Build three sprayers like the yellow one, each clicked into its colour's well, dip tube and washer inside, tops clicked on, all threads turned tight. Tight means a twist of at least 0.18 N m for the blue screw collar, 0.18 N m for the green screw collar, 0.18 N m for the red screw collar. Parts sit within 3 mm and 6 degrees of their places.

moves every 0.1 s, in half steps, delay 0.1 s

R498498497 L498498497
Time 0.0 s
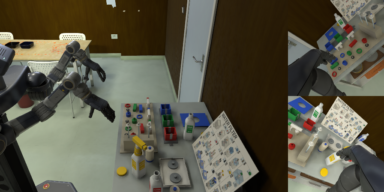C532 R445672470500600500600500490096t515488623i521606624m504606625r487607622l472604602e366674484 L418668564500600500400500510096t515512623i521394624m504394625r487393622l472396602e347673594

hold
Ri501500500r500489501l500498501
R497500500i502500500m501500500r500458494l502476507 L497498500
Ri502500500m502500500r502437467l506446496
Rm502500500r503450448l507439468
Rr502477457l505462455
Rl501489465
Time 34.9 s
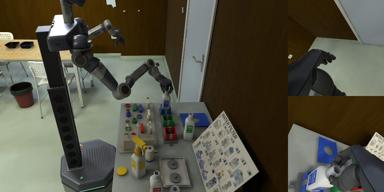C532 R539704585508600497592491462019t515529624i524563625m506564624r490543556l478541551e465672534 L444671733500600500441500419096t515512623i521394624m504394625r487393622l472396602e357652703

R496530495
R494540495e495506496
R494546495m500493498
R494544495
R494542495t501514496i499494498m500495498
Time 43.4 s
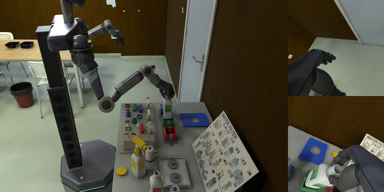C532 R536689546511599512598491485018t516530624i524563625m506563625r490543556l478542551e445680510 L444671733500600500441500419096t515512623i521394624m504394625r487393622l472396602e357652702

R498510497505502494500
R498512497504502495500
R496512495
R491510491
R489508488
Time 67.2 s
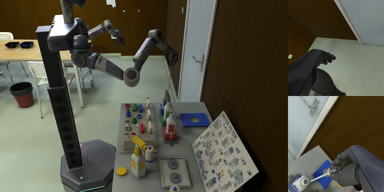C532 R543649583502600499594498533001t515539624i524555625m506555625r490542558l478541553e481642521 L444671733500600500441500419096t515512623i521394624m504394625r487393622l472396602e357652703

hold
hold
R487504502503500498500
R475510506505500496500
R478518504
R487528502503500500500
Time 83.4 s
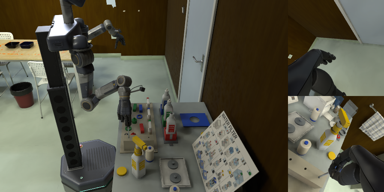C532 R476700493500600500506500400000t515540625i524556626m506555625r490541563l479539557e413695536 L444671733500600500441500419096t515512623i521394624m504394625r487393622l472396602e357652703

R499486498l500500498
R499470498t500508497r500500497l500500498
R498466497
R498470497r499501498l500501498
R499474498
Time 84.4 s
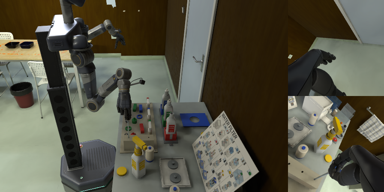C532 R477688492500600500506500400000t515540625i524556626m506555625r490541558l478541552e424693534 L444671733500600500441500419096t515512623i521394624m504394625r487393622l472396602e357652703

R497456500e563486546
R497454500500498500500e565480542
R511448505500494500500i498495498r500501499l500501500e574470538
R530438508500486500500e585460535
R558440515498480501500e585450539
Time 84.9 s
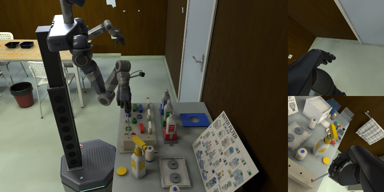C532 R478676493500600500509500400000t515540625i524556626m506555625r490542558l478541552e441688546 L444671733500600500441500419096t515512623i521394624m504394625r487393622l472396602e357652703

R580452521498478501500e575446552
R590460529500480500500e563440563
R593462529499480498500e554434567
R593460529499478498500e548430566
R593460529499478498500e541434547
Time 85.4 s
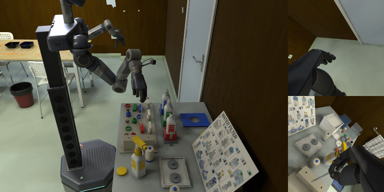C532 R499662500500600499528500404000t515540625i523556626m506555625r490542557l478542552e461672560 L444671733500600500441500419096t515512623i521394624m504394625r487393622l472396602e357652703

R593462526499478498500e535446521
R593462526499480498500
R590462526499480498500
R588462525499480498500
R575468522500482497500
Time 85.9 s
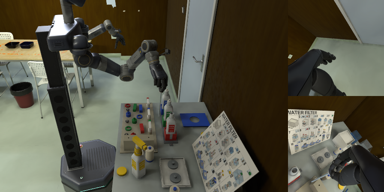C532 R525652509500600498547499412000t515540625i523556626m506555625r490542557l478542552e471656567 L444671733500600500441500419096t515512623i521394624m504394625r487393622l472396602e357652702

R561478515500486497500
R540494511500490497500
R522512504499494498500
R510516500
hold
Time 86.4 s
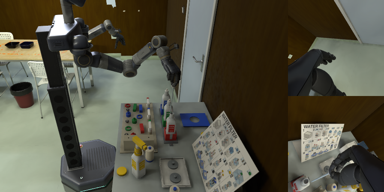C532 R540648514501600498557498418000t515540625i523556626m506555625r490542557l478542552e475650565 L444671733500600500441500419096t515512623i521394624m504394625r487393622l472396602e357652702

R499500498502500499500
hold
R496500498
R497504507499500498500
R501508519498500494500
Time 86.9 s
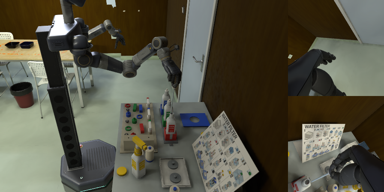C532 R540649514502600498557498418000t515540625i523556626m506555625r490542557l478542552e475650566 L444671733500600500441500419096t515512623i521394624m504394625r487393622l472396602e357652702

R501516519
R499524513500500497500
R500540503
R499554498
R498570497e471540504
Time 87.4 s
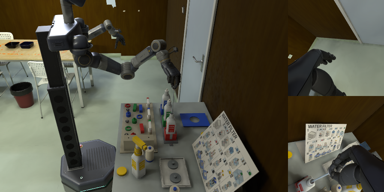C532 R541655518505600498557495418000t515540625i523556626m506555625r490542557l478542552e471656568 L444671733500600500441500419096t515512623i521394624m504394625r487393622l472396602e357652702

R498584497e465546503
R499592498e462550498
R499594498e461548494
R499590498e463542493
R499582498e465536493
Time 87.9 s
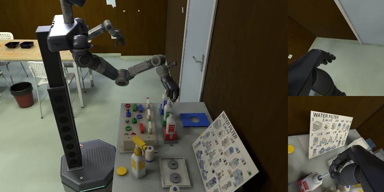C532 R541678518504600498557496418000t515540625i523556626m506555625r490542557l478542552e462668567 L444671733500600500441500419096t515512623i521394624m504394625r487393622l472396602e357652703

R498568497e473528493
R499552498e479520495
R499536498
R498526497t500507498i499495498m500497499
R498516497t500503499i500498499m500499499
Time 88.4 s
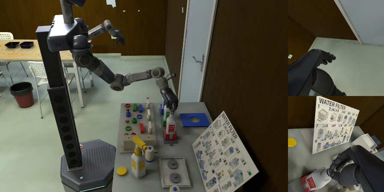C532 R541695518505600498557496418000t515540625i523556626m506555625r490542557l478542552e455675565 L444671733500600500441500419096t515512623i521394624m504394625r487393622l472396602e357652703

Rt500499500i500501500m500501500
Rt500498500i500502500m500502500
Rt500497500i499503500m500503500
Rt500496500i500504500m500504500
Rt500492500i500507500m500508500r500500502l500499502
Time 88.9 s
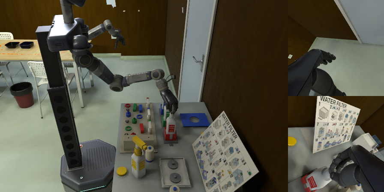C532 R541697518504600498557496418005t514538625i524558626m506557625r490542557l478542552e454676565 L444671733500600500441500419096t515512623i521394624m504394625r487393622l472396602e357652703

Ri500505500m500505500r500500504l501498503
R499498498i500502500l500499502
R499494498t501497500i500502500m500502500r500500503l501498503
R497478500500498500500t501490500i500510500m500510500l501498503
R494464502500494500500t500486500i500514500m500514500r500500502
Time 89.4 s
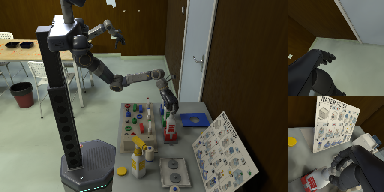C532 R541697518505600498557496418019t515530625i524564625m506563625r490542561l478540555e454676565 L444671733500600500441500419096t515512623i521394624m504394625r487393622l472396602e357652703

R484476512500492500500r500500502l500500502
R470498524500488500500
R454524543501484502500
R444540555501480502500r500499501l500501501
R437548563500478503500
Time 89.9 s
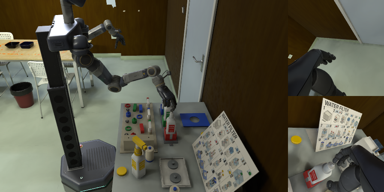C532 R535694524505600498565496424046t514516625i524578626m506577625r490542564l478538559e449679567 L444671733500600500441500419096t515512623i521394624m504394625r487393622l472396602e357652703

R432548566500478503500r500499501
R430550568502478503500r500499501
R432552566502478503500
R432550566501478502500
R432550566501476502500
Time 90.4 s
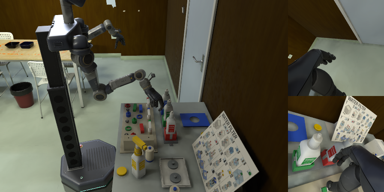C532 R517708542503600499579497439047t514516625i524578626m506577625r490540566l478539559e423691558 L444671733500600500441500419096t515512623i521394624m504394625r487393622l472396602e357652703

R432550566502476503500
R432552566502478503500
R435556567502478503500
R439560562502476503500
R452568547501482504500
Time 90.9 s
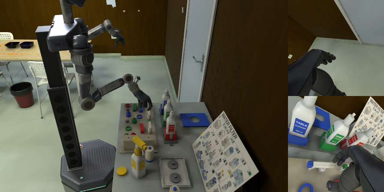C532 R498722561502600500591498458047t514516625i524578626m506577625r490540566l478539559e407694536 L444671733500600500441500419096t515512623i521394624m504394625r487393622l472396602e357652703

R468572531501490502500
R483562515
R494546505
R497524500
hold
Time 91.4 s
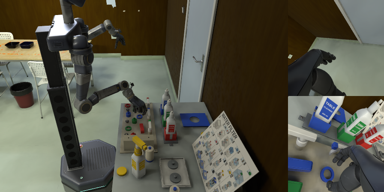C532 R491739569501600500594499466047t514516625i524578626m506577625r490540566l478539559e404693527 L444671733500600500441500419096t515512623i521394624m504394625r487393622l472396602e357652703

R499500498
hold
R499502498
R499512498
R499524498t501505500i500496500m500496500
R499528498t501506500i500495500
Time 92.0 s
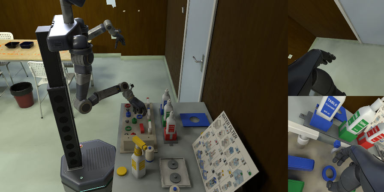C532 R491741569500600500594500466047t514516625i524578626m506577625r490540566l478539559e404693527 L444671733500600500441500419096t515512623i521394624m504394625r487393622l472396602e357652703

R499524498i500495500m500495500
R499512498t500505500i500495500m500495500
R498504497t500500499i500494500m500501500
Rt500502500i500499500m500499500
Rt500506499i500498499m500498499r500500498l501500498
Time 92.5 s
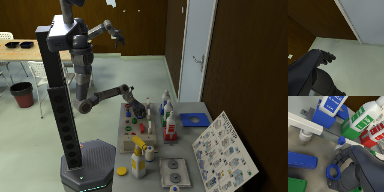C532 R491746569501600500594500466037t515520624i524571626m506573625r490540566l478539559e404693527 L443671733500600500441500419096t515512623i521394624m504394625r487393622l472396602e357652703

Rr500500497
Rt501507499i500497499m500497499l501500497
Rr500500497
Rr500500497l500500498
R499500496l500500498
R499488496
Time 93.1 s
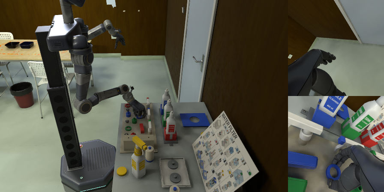C532 R490746569500600500594500466036t515521624i524571625m506573625r490540561l479539556e404693527 L444671733500600500441500419096t515512623i521394624m504394625r487393622l472396602e357652703

R500468497500498500500r500501498l500501498
R499440498t500505499i499498500m500498500r500501499l500501499
R499418498500496500500
R503404500500494500500
R511400502500494500500r500500501l501500501
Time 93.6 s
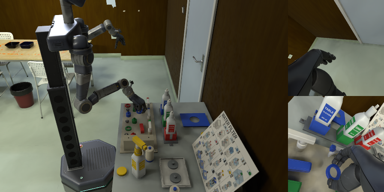C532 R491731569500600500595500469036t515521624i524572625m506573625r490541559l478540554e404693527 L444671733500600500441500419096t515512623i521394624m504394625r487393622l472396602e357652703

R527402507500496500500
R544406513500496500500
R560418518500494500500e550494617
R573430519500494500500
R579442524500494500500
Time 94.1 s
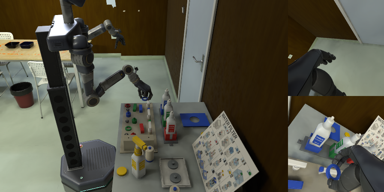C532 R502706573500600501596500474036t515521624i524572625m506573625r490541560l479540555e413694548 L444671733500600500441500419096t515512623i521394624m504394625r487393622l472396602e357652703

R586448524499494498500
R590450526499494498500
R589450524502494499500m500497499
R582454525t500506499i500497499r500501499l500500499
R575460522500496497500
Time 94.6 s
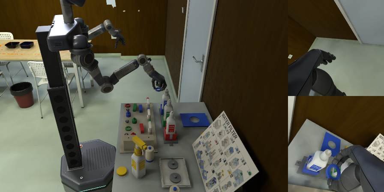C532 R526692581499600501598501479036t515521624i524572625m506573625r490541560l479540555e433683573 L444671733500600500441500419096t515512623i521394624m504394625r487393622l472396602e357652703

R562476517500496497500
R545496512
R525518507502498499500
R510528503t500504500
R502520499
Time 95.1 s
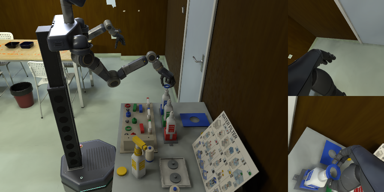C532 R540691585499600501598501482036t515521624i524572625m506573625r490542560l479540554e445675578 L444671733500600500441500419096t515512623i521394624m504394625r487393622l472396602e357652703

Rl500500501
Rt500505499i499498500m500498500r500500501
hold
R499502498499500498500
R499512498496500501500
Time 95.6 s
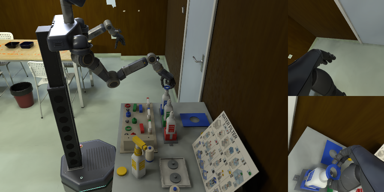C532 R540693585500600501598500481036t515521624i523572625m506573625r490542560l478540555e445675577 L444671733500600500441500419096t515512623i521394624m504394625r487393622l472396602e357652703

R497522500491500501500
R497530500494500502500
R499534498e490506500
R499536496
R499532498
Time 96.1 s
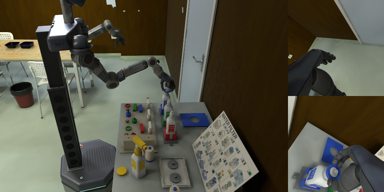C532 R540700585499600497598500482036t515521624i523572625m506573625r490542561l478540555e443677577 L444671733500600500441500419096t515512623i521394624m504394625r487393622l472396602e357652703

R498528497
R498520497t500503500i500498500
R498510497t500501500i500499500m500499500
R499500498t500499500i500501500m500501500
Rt500498500i500503500m500503500
